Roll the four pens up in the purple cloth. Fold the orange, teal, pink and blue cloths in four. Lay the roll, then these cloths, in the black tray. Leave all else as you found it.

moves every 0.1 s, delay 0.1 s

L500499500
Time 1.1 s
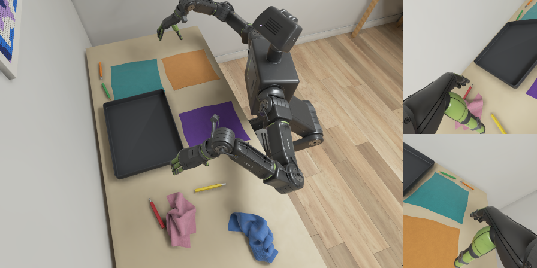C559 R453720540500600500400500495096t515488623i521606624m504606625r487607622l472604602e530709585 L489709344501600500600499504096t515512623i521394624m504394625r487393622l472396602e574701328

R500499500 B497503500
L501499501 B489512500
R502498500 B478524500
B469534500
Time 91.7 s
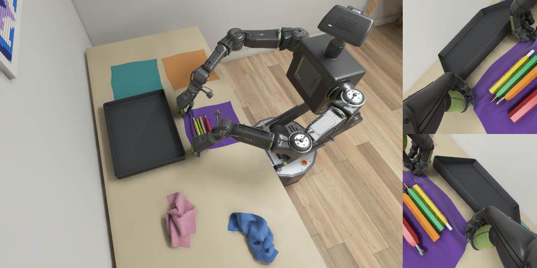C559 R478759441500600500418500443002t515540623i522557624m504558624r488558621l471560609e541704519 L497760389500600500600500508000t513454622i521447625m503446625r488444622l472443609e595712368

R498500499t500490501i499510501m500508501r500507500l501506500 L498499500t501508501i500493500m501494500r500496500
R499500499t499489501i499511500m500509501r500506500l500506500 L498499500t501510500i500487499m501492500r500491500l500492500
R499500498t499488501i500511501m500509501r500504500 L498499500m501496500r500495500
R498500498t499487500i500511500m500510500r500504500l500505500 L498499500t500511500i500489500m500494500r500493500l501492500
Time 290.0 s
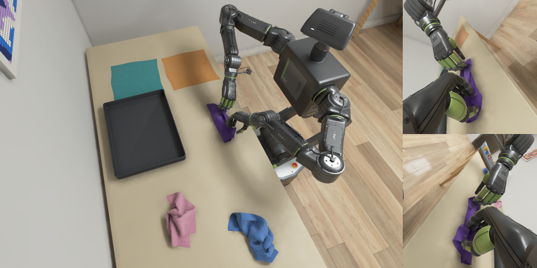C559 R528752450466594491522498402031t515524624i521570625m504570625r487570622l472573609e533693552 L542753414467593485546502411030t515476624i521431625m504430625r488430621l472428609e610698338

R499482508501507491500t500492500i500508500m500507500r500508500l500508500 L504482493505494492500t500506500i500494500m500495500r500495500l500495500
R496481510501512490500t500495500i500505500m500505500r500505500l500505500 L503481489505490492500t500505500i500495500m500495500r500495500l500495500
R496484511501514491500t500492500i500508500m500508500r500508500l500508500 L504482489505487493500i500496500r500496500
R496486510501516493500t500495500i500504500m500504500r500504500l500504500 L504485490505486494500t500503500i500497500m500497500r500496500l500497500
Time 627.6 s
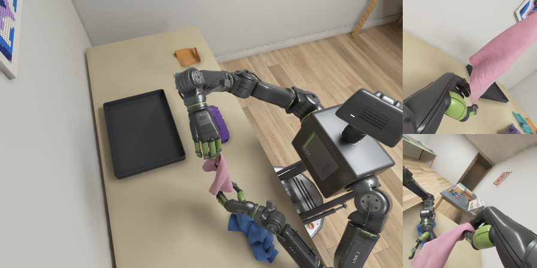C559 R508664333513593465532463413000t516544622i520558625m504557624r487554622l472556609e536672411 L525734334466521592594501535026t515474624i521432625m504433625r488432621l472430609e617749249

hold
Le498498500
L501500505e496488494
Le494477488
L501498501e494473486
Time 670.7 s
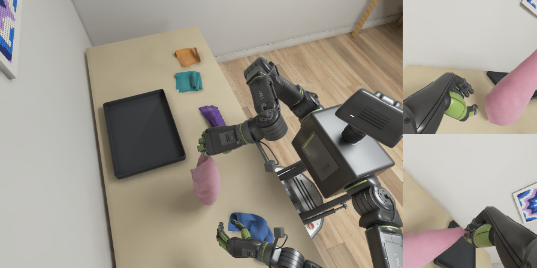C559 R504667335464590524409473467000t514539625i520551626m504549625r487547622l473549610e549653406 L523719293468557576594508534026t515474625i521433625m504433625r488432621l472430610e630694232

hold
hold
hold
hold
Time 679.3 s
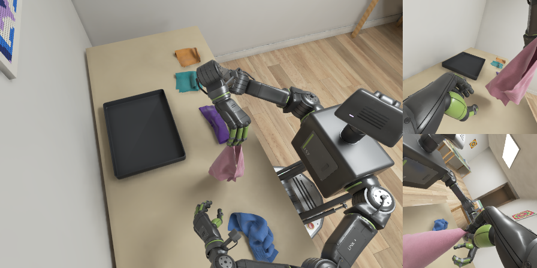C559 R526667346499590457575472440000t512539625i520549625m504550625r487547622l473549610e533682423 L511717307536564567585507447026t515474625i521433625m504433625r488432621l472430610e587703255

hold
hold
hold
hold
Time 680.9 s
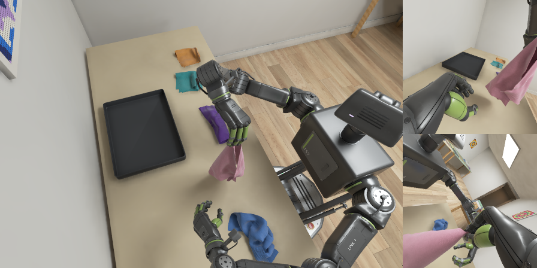C559 R526667346499590457575472440000t512539625i520549625m504550625r487547622l473549610e533682423 L511717307536564567585507447026t515474625i521433625m504433625r488432621l472430610e587703255

L501499504500503500500
L501499509499505500500m500499500r500499500l500499500
L501499516499507501500
L502499519498509501500t500501500i500499500
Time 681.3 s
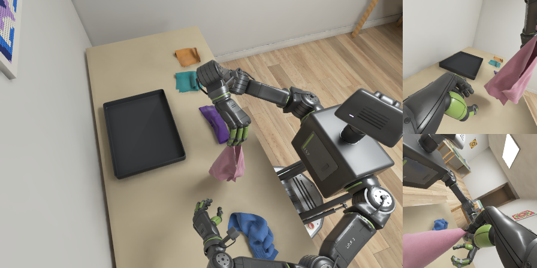C559 R526667345499590457575472440000t512539625i520549625m504550625r487547622l473549610e533682423 L511717309540565565582507443026t515474625i521433625m504433625r487432621l472430610e585703257

L503500521498510501500
L504500521498509502500
L505500520499509502500
L506499518499509502500
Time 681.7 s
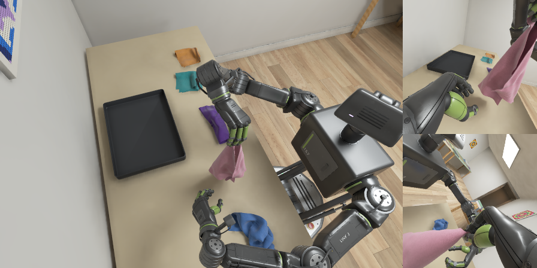C559 R526667346499590457575472440000t512539625i520549625m504550625r487547622l473549610e533682423 L512718317547567557573507432028t515475625i521432625m504432625r487431621l472430610e580702263

L507499517499507501500
L508499515498506501500
L509499513498505501500
L509499512499505502500
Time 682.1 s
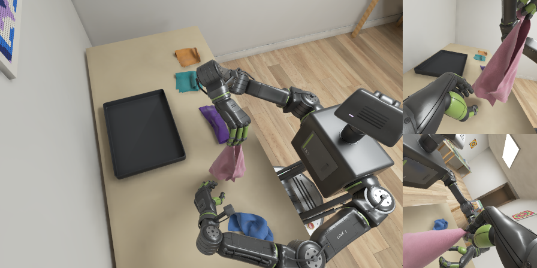C559 R526667346499590457575472440000t512539625i520549625m504550625r487547622l473549610e533682423 L516718325552570550564506424028t515475625i521432625m504432625r487431621l472430610e577702267

L508499510
L507500507500502501500
hold
hold
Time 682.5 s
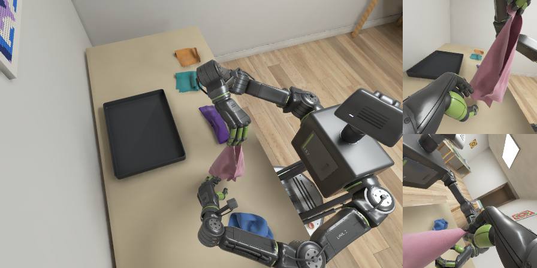C559 R526667346499590457575472440000t512539625i520549625m504550625r487547622l473549610e533682423 L518718327553571547561507421028t515475625i521432625m504432625r487431621l472430610e578703267

hold
hold
hold
hold
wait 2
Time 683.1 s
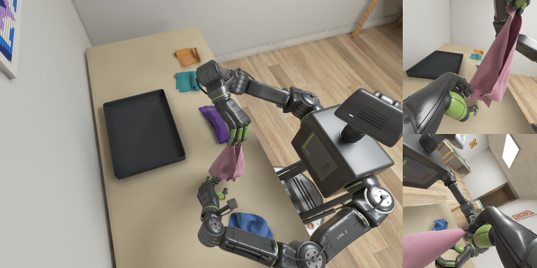C559 R526667346499590457575472440000t512539625i520549625m504550625r487547622l473549610e533682423 L518719327553571548561507421028t515475625i521432625m504432625r487431621l472430610e578703267

hold
hold
hold
hold
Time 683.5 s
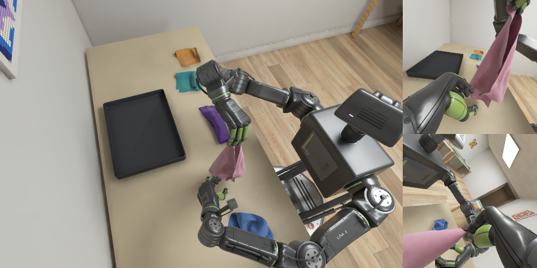C559 R526667346499590457575472440000t512539625i520549625m504550625r487547622l473549610e533682423 L518719327553571548561507421028t515475625i521432625m504432625r487431621l472430610e578703267

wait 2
L503498501501501501500
L504498502503501502500
L505499503504500504500
L507500504506500505500
L508500504507501505500
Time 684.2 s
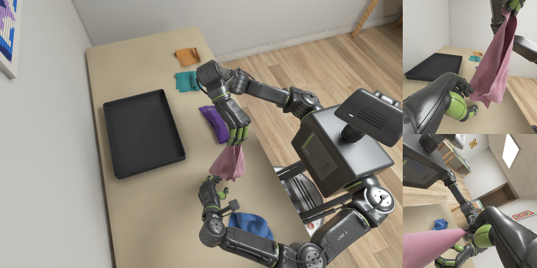C559 R526667346499590457575472440000t512539625i520549625m504550625r487547622l473549610e533682423 L520718329550570550560513421028t515475625i521432625m504432625r487431621l472430610e579706264

L509500504506501505500
L509499504505501505500
L509499503505501504500
L509499503505501503500
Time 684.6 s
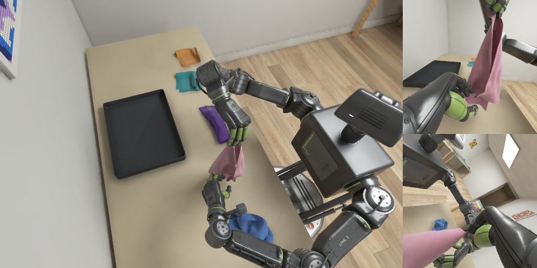C559 R526667346499590457575472440000t512539625i520549625m504550625r487547622l473549610e533682423 L522719330546569555558524422028t515475625i521432625m504432625r487431621l472430610e582709261

L509500503504500503500
L509500503504500503500
L508500503503501502500
L507500502502501502500
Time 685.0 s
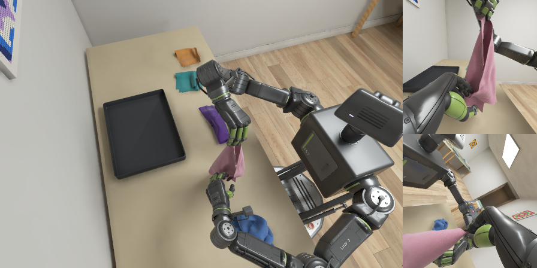C559 R526667346499590457575472440000t512539625i520549625m504550625r487547622l473549610e533682423 L526719332544567560556531423028t515475625i521432625m504432625r487431621l472430610e585713258

L505500502
L503500501501500500500e502499498
Re501498502 L502499500
hold
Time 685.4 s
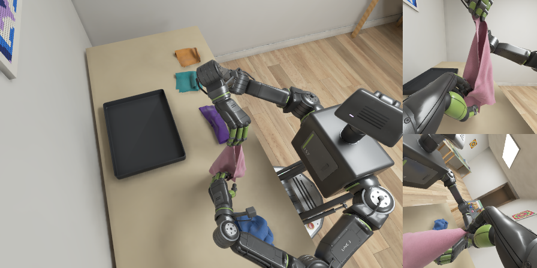C559 R526667346499590457575472440000t512539625i520549625m504550625r487547622l473549610e533682423 L528719332543567561555534424028t515475625i521432625m504432625r487431621l472430610e586714257

hold
hold
hold
hold
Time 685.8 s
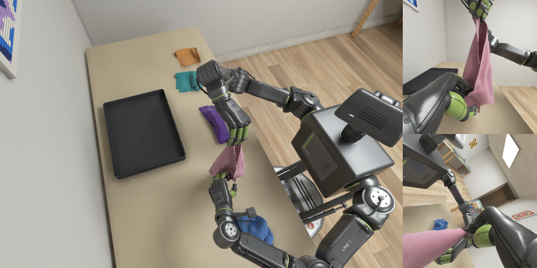C559 R526667346499590457575472440000t512539625i520549625m504550625r487547622l473549610e533682424 L528719332543566561555534424028t515475625i521432625m504432625r487431621l472430610e586714256

hold
hold
hold
L503498501
L505496502t500498500r500501500l500501500
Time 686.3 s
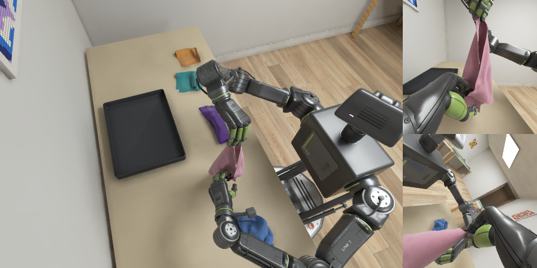C559 R526667346499590457575472440000t512539625i520549625m504550625r487547622l473549610e533682424 L528719332543566561555534424028t515475625i521432625m504432625r487431621l472430610e586714256

L505495502t501494499i500502500m500501500r500506500l500505500
L505495502t500496500i500504500m500504500r500504500l500504500
L503496503
L500497503t500498500i500501500m500501500r500503500l501503500
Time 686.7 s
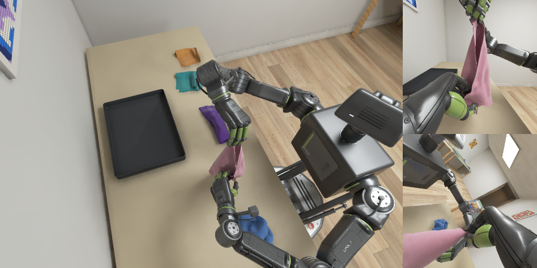C559 R526667346499590457575472440000t512539625i520549625m504550625r487547622l473549610e533682424 L530718333543566561555534424021t515470624i521434625m504434625r487436621l472433610e587713256

L499497503t501491498i500503499m500502499
L499498503t500495500i500504500m500505500r500505500l500506500
L499498503m500505500r500504500
L500498502t499499501m500504501r500505500l500506500
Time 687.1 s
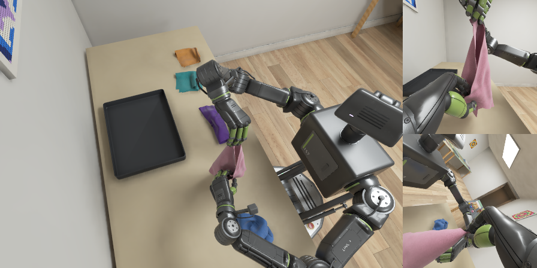C559 R526667346499590457575472440000t512539625i520549625m504550625r487547622l473549610e533682424 L529717335543566561555534424011t515465624i521438625m504439625r487440622l472439610e586713257

Lt500497500i500504500m500505500r500505500l500506500
L501498501t500496500i500504500m500505500r500505500l500506500
Lt500496500i500504500m500506500r500505500l500506499
Lt500496500i500504500m500505500r500505500l500506499
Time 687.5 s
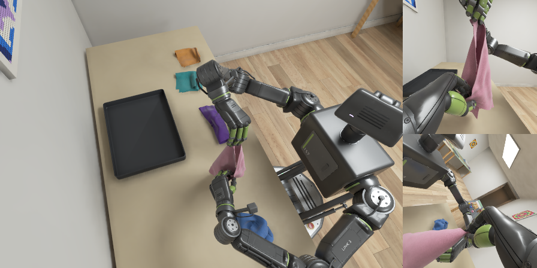C559 R526667346499590457575472440000t512539625i520549625m504550625r487547622l473549610e533682424 L528717335543566561555534424004t515462624i521442625m504444625r487445622l472445610e586713257

Lt500496500i500504500m500505500r500505500l500505500
Lt500495500i500505500m500506500r500505500
Lt500495500i500505500m500506500r500504500
Lt500494499i500506499m500505499
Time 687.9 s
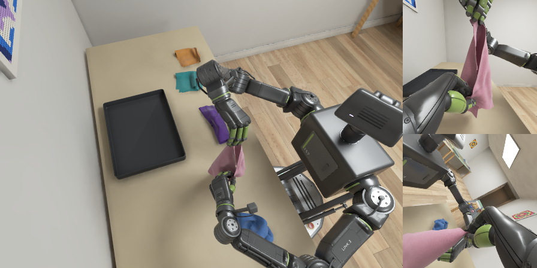C559 R526667346499590457575472440000t512539625i520549625m504550625r487547622l473549610e533682424 L528717335543566561555534424000t515460625i521445626m504449627r487451622l472451610e585713257

Lt500496499i500507498
Lt500493498i499505499m500504498
Lt500487495i499508497m501506497
Lt501480492i498510496m501507496
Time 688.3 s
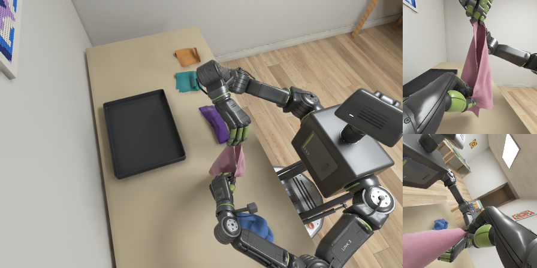C559 R526667346499590457575472440000t512539625i520549625m504550625r487547622l473549610e533682424 L528717335543566561555534424000t516460626i521447626m503451627r487453622l472451610e585713257

Lt501478491i499511495m501507496
hold
hold
hold
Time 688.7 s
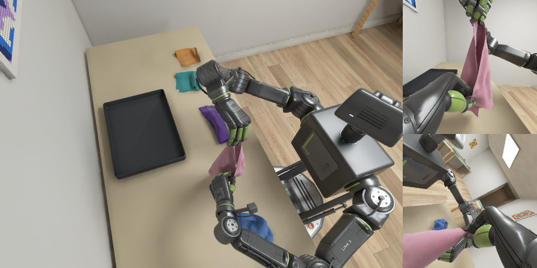C559 R526667346499590457575472440000t512539625i520549625m504550625r487547622l473549610e533682424 L528717335543566561555534424000t516459625i522447626m503452626r487453622l472451610e585713257

hold
hold
hold
hold
hold
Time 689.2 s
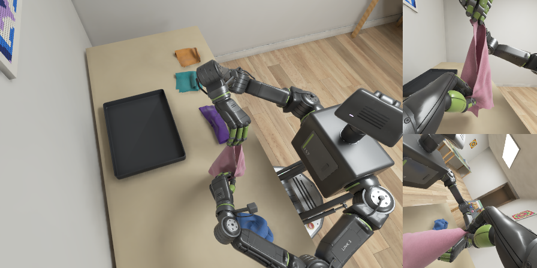C559 R526667346499590457575472440000t512539625i520549625m504550625r487547622l473549610e533682424 L528717335543566561555534424000t516459625i522447626m503452626r487453622l472451610e585713257

hold
L501499500
R501499501500503500500 L500498497499498501500
R500500503501507499500 L500496494498496501500
R498500504503511499500 L500493491497493502500
R497500505503514499500 L500492488497491502500
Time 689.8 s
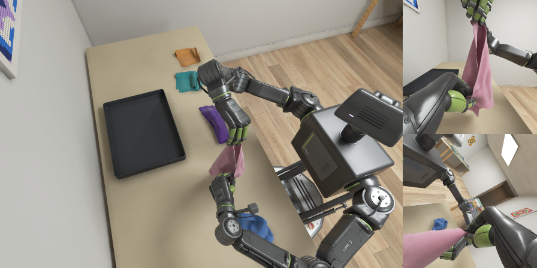C559 R526667346497591458571472435000t512539625i520549625m504550625r487547622l473549610e534682427 L528716333540568561558533425000t516459625i522447626m503452626r487453622l472451610e588711254

R497499504503515498500 L500492487496491502500
R496500505503515498500 L499491487496491502500
R496501504503515498500 L499491487496490502500
R495502504502515498500 L498491487495490502500
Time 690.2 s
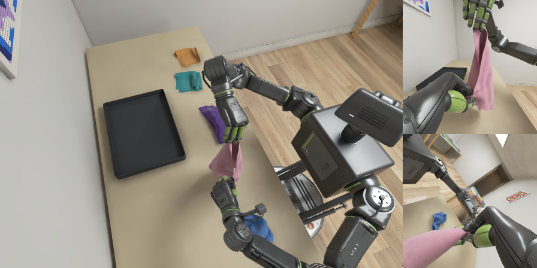C559 R524668348492593464556474421000t512539625i520549625m504550625r487547622l473549610e535681431 L527713329531572562566531431000t516459625i522447626m503452626r487453622l472451610e592708250

R495502504502515498500e505496514 L499491488495490502500t501480492
R494502504502516497500 L499491489495490502500
R494501503502516497500 L498490488495490502500
R494502503501515498500 L498490488495490502500e511484493
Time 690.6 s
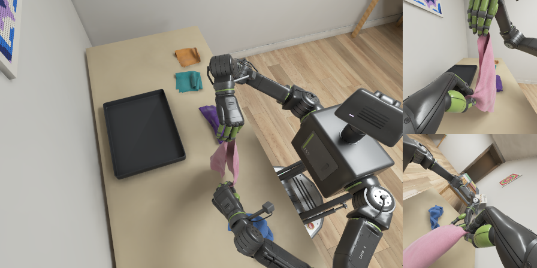C559 R521669350488594469535475410000t512539625i520549625m504550625r487547622l473549610e537680437 L525710323519577561575529440000t516459625i522446626m503452626r487453622l472451610e597704246

R493502503501515498500 L498490489494490502500
R493503503501515497500 L498490489494489502500
R492504502501515497500 L498490489494489502500
R491504502501515497500 L497489489494489502500
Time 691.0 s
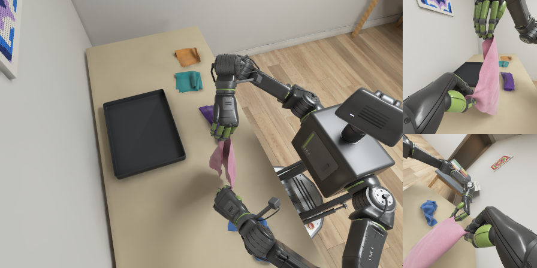C559 R517670352485595474512476404000t513540625i520550625m504550625r487547622l473549610e539679441 L523706318507583556583527450000t516459625i522446626m504453625r487453622l472451610e602697243

R490504501501516496500 L497489490494489502500
R490505501500516496500 L497489490494489502500
R490506501500515497500 L497489490493489502500
R489506501500515497500 L497489491493489501500
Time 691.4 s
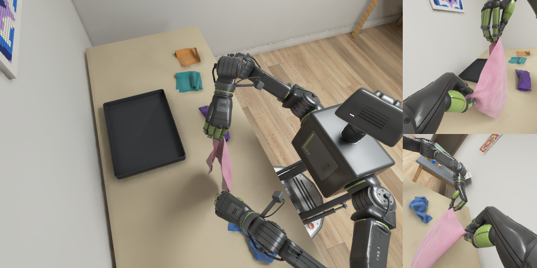C559 R512673352485597479488477403000t513539625i520550625m504549625r487547622l473549610e540678443 L521702313496587549589525462000t516459625i522446626m504453625r487453622l472451610e606690242

R489506500500515496500e503495501 L496489491494489500500
R489506499500515496500 L495489491494489500500e503480505
R489505499500515497500 L495489492494489500500
R489506499500515497500 L495488493493489500500
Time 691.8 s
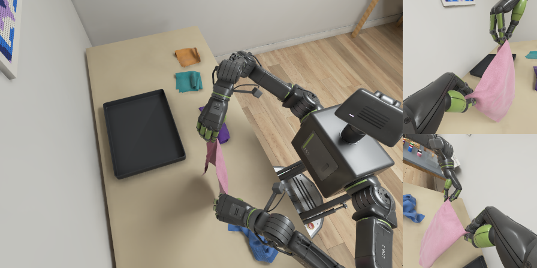C559 R507676352486597482465478409000t513539625i520550625m504549625r487547622l473549610e541677444 L518699308488592538594523475000t516458625i522446626m504453625r487453622l472451610e608683243

R489507499500515497500 L495490493493489500500
R488507498499515497500 L495490493494489500500
R488507498499515497500 L494490493494489499500
R488508498499516497500 L494489493494489499500
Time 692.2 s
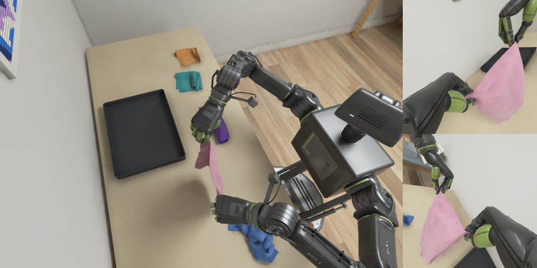C559 R501679352487598485444480419000t513539625i520550625m504549625r487547622l473549610e541676442 L515694304482595527597521489000t516458625i522446626m504453625r487453622l472451610e608676246

R488508498499516497500 L494489494493489499500
R488508497498515498500 L494490494493489498500
R487509497498515498500e499496493 L493490495494489498500
R487509497498515498500e499495492 L493490495494489498500
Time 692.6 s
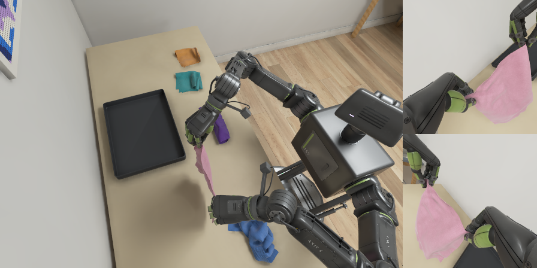C559 R496683351488598485426481435000t513539625i520550625m504549625r487547622l473549610e540675440 L512690301481597514598519504000t516458625i522446626m504453625r487453622l472451610e605669251

R490506497499512498500 L495492496495491499500
R494504498499508499500 L496494497496493499500
R497502499499505500500
R500500500500502500500
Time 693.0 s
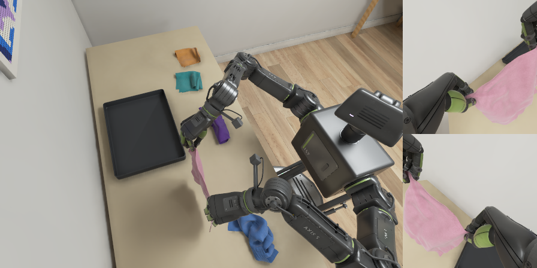C559 R490687350488598485415482451000t513539625i520550625m504549625r487547622l473549610e540674437 L509687298482598504597517517000t516458625i522446626m504454625r487453622l472451610e602664257

hold
hold
hold
L501499500
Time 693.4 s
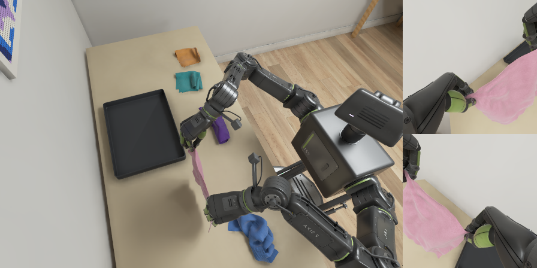C559 R490687350488598485414483451000t513539625i520550625m504549625r487547622l473549610e540674437 L509687298482598504597518517000t516458625i522446626m504454625r487453622l472451610e602664257

hold
hold
hold
hold
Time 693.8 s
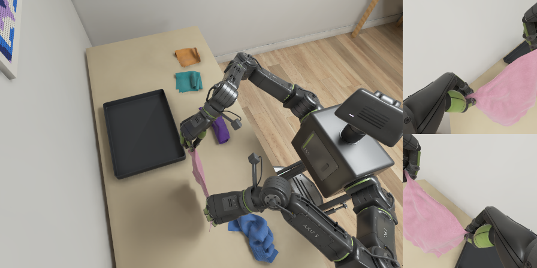C559 R490687350488598485414482451000t513539625i520550625m504549625r487547622l473549610e540674437 L509687298482598504597517517000t516458625i522446626m504454625r487453622l472451610e602664256

hold
hold
hold
hold
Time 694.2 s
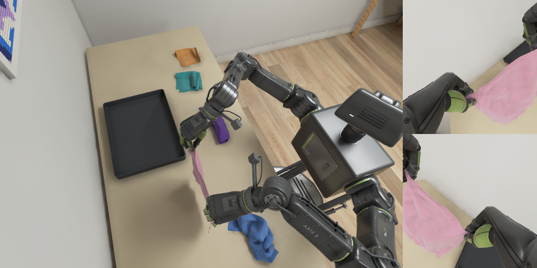C559 R490687350488598485414482451000t513539625i520550625m504549625r487547622l473549610e540674437 L509687298482598504597517517000t516458625i522446626m504454625r487453622l472451610e602664256

hold
hold
hold
hold
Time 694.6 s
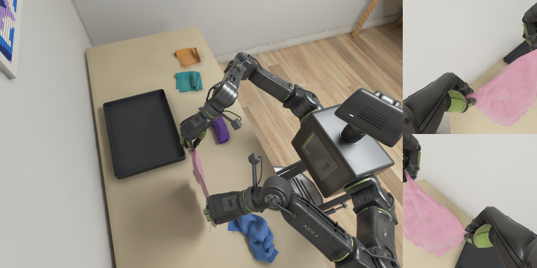C559 R490687350488598485414482451000t513539625i520550625m504549625r487547622l473549610e540674437 L509687298482598504597517517000t516458625i522446626m504454625r487453622l472451610e602664256

hold
hold
hold
hold
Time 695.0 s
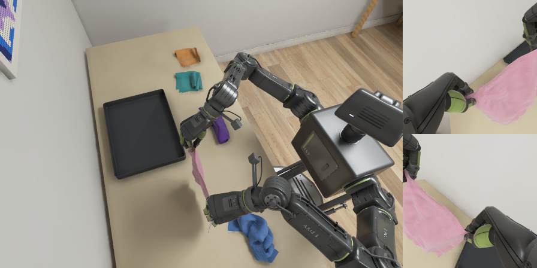C559 R490687350488598485414482451000t513539625i520550625m504549625r487547622l473549610e540674437 L509687298482598504597517517000t516458625i522446626m504454625r487453622l472451610e602664256

hold
hold
hold
hold
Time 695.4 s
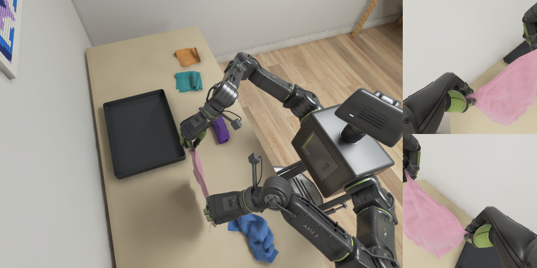C559 R490687350488598485414482451000t513539625i520550625m504549625r487547622l473549610e540674437 L509687298482598504597517517000t516458625i522446626m504454625r487453622l472451610e602664256

hold
hold
hold
hold
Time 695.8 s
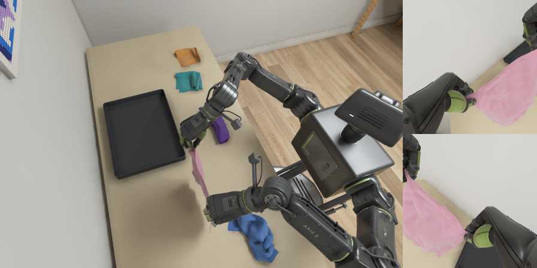C559 R490687350488598485414482451000t513539625i520550625m504549625r487547622l473549610e540674437 L509687298482598504597517517000t516458625i522446626m504454625r487453622l472451610e602664256

hold
hold
hold
hold
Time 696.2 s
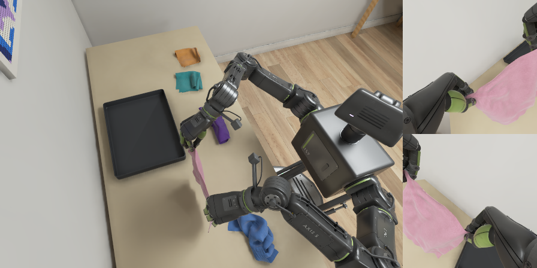C559 R490687350488598485414482451000t513539625i520550625m504549625r487547622l473549610e540674437 L509687298482598504597517517000t516458625i522446626m504454625r487453622l472451610e602664256

B501499500
B509495501
B521489503
B531484505
B533483506
